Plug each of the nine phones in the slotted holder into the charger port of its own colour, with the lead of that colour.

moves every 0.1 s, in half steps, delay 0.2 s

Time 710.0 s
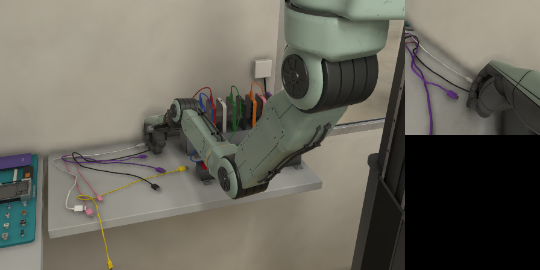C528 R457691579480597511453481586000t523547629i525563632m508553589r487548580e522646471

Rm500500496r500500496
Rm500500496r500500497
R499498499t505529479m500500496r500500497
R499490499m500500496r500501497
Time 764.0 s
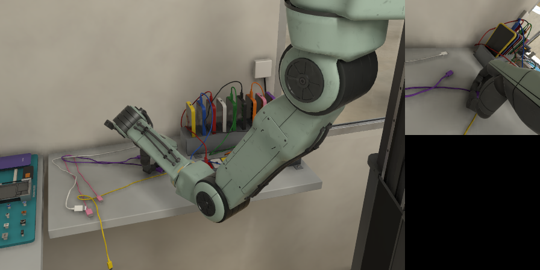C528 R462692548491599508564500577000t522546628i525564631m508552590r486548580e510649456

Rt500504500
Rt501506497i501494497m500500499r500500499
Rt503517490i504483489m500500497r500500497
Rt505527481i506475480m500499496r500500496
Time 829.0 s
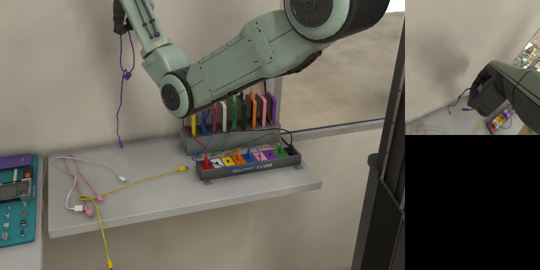C528 R447590560471594518552500586000t521550629i525562630m508554576r486552567e492597476

R557542500497500497500
R556546497497502497500
R553548488498504496500
R550550480497504495500
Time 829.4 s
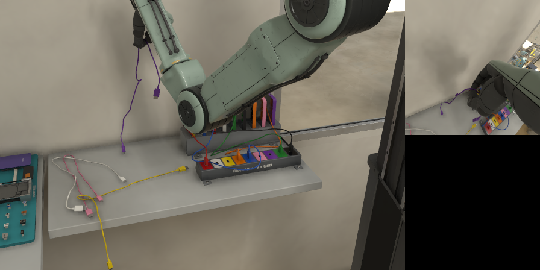C528 R460600560472595516552501586000t521550629i525562630m508554576r486552567e501605474

R544552469497506495500
R539556459497508495500
R531558450497510495500
R521558444498512496500
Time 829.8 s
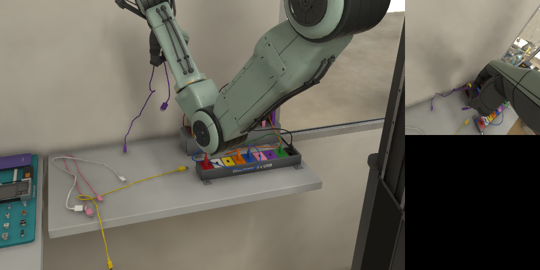C528 R471612555476596516555500583000t521550629i525562630m508554576r486552567e509614468

R508556440498512496500
R499554438498512496500
R489552437500512497500
R479550436500512500500
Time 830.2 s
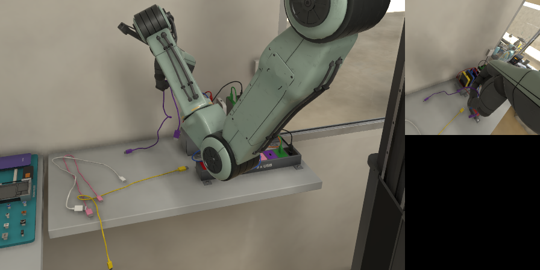C528 R474625542480597516562500578000t521550629i525562630m508554576r486552567e514623456

R471548439501512501500
R464546444501512501500
R460544451501512501500
R458542457501512501500
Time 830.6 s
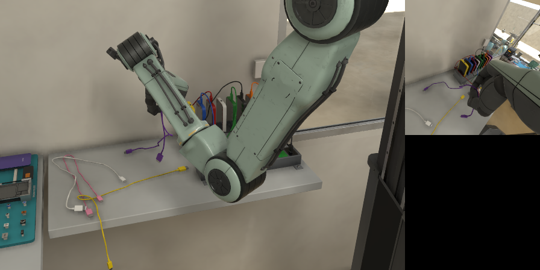C528 R470636528482596520570499572000t521550629i525562630m508554576r486552567e516628445

R458538466500512503500
R460532475499510504500
R466524481500506503500
R474518485500506503500
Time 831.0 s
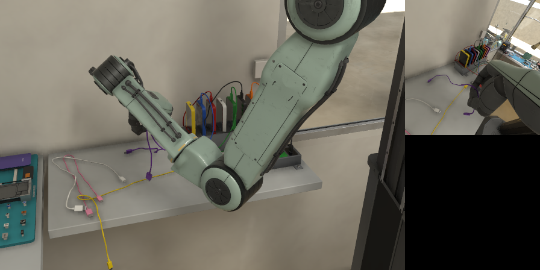C528 R460645520482596523576499565000t521550629i525562630m508554576r486552567e514629440

R481512491
R488508495499502501500
R494504498
hold
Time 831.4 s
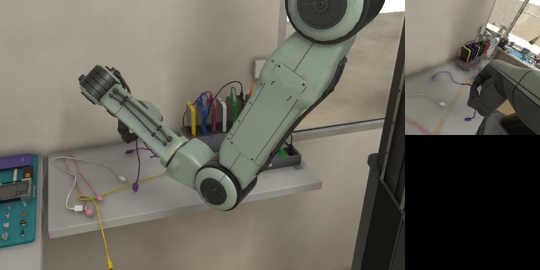C528 R455649517482595524579500562000t521550629i525562630m508554576r486552567e511628439

hold
hold
hold
hold
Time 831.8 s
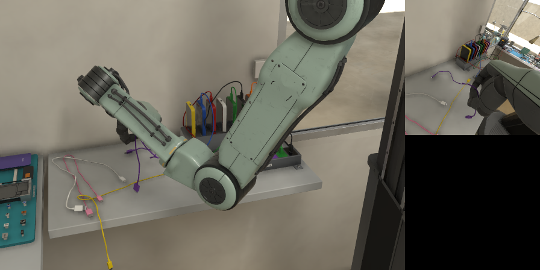C528 R454649517481595523579500561000t521550629i525562630m508554576r486552567e511628439

hold
hold
hold
hold
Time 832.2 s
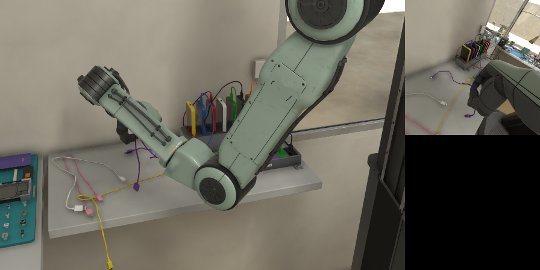C528 R454649517481595523579500561000t521550629i525562630m508554576r486552567e511628439

hold
hold
R501504499
R504510498499502499500
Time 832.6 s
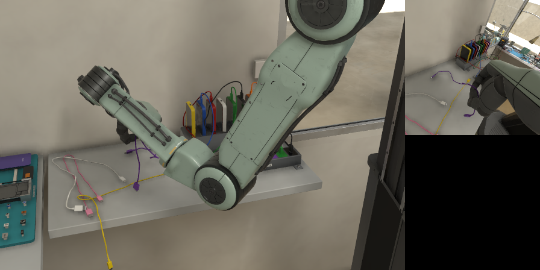C528 R454649517481595523579500561000t521550629i525562630m508554576r486552567e511628439

R506518500497506500500
R509526502497508500500
R514536505494510498500
R520542504493512496500
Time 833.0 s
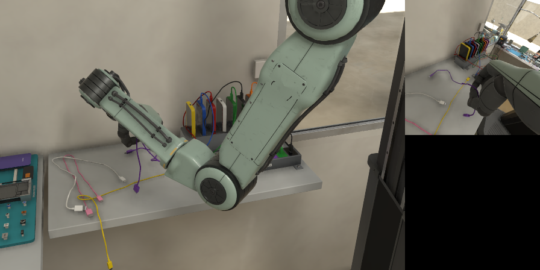C528 R455652517482596523581501559000t521550629i525562630m508554576r486552567e511628439

R526548507493512496500
R530552508493512496500
R535552509491514495500
R537550509493512493500
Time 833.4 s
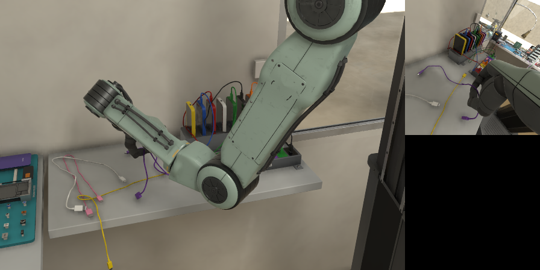C528 R460662518487597519586502552000t521550629i525562630m508554576r486552567e512628440

R537548509493510493500
R539548510493510496500
R539544510494510498500
R539542508497508497500
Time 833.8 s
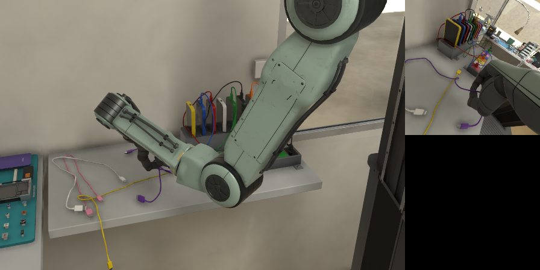C528 R469674520492599514590501544000t521550629i525562630m508554576r486552567e514629442

R534540506499506499500
R529536507499504499500
R522528506
R516520503500502500500
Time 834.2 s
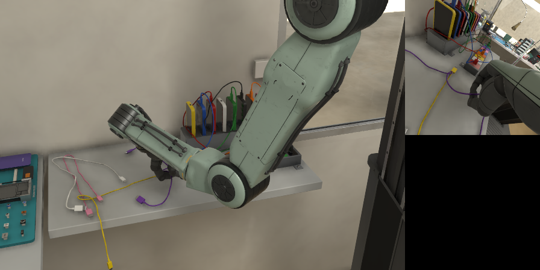C528 R477683521494599511592501538000t521550629i525562630m508554576r486552567e517629442

R511512502
R506506502
R501504501
hold
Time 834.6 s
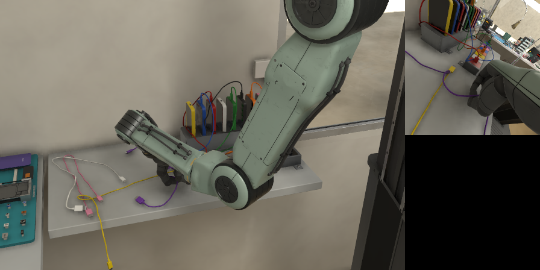C528 R480687522495599511593501537000t521550629i525562630m508554576r486552567e519630442

hold
hold
hold
hold
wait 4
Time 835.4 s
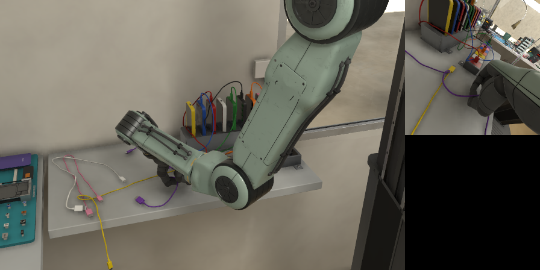C528 R480688522495599511593501537000t521550629i525562630m508554576r486552567e519630442

hold
hold
hold
hold
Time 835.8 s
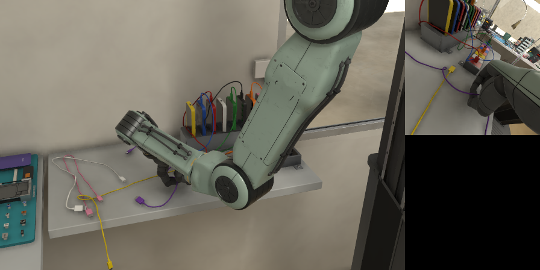C528 R480688522495599511593501537000t521550629i525562630m508554576r486552567e519630442

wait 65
Rt507529478
R501498499t505524482i505477482m500499502r500500502
Rt503509492i502493492m500500502r500498506
Rt501492499i499508499m500497509r500497509
R500498500t501488501i498512501m500500510r500500508
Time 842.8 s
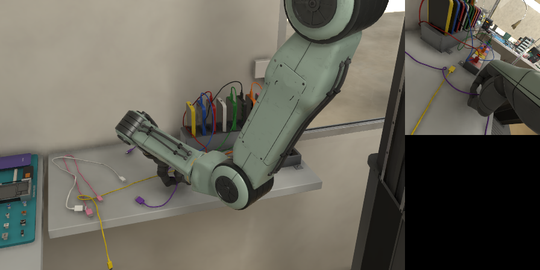C528 R480688522495599511593501537000t521550629i525562630m508554576r486552568e519630442

R499496499t500489501i498511502m500499510r500499507
R494490495500498500500
R489482488500494500500t500498500m500500503
R479478476500488500500
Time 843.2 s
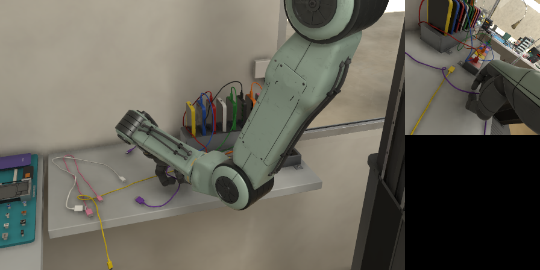C528 R480687522495599511593501537002t522541629i524572630m508552586r486550577e520630442

R468476464500480500500
R457478451500474500500
R449480444500472500500
R449490444499472499500
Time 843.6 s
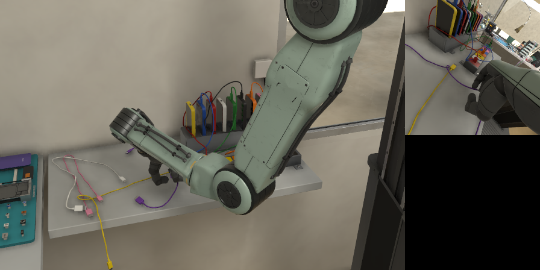C528 R476682517494599511589501546005t522539629i524574631m508552589r486548580e520631438

R455498449499474499500
R467504462500480500500
R477508474500486500500
R488510487
